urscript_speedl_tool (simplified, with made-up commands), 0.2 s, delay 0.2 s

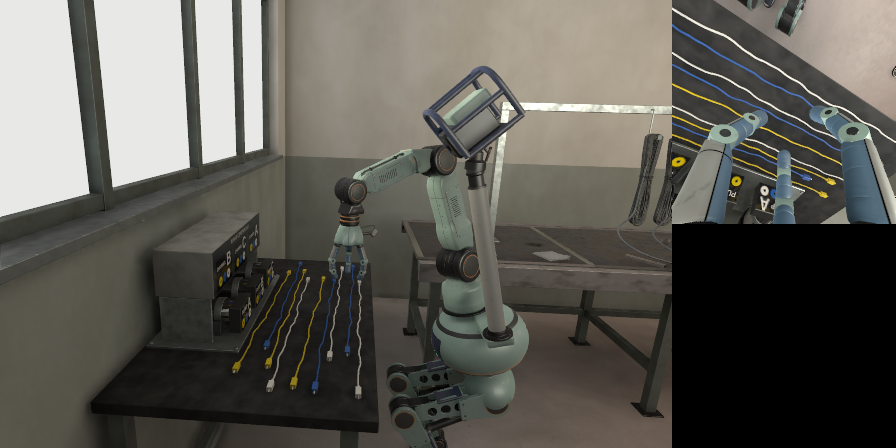R 50 446 1208, 0 100 0, -6 0 -100, 61, tips 0 -31 153, 37 21 152, -37 21 152. Base. Camera 599, 1 24 97, 100 -3 0

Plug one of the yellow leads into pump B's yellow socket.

speedl(in_tool([0.000, 0.000, 0.000, 0.00, 0.00, 0.00]), a=5)
rq_move(208)
set_thumb([0.000, 0.078, -0.103])
set_index([-0.005, 0.000, -0.003])
set_middle([0.005, 0.000, -0.003])
set_base([0.000, 0.000, 0.00])
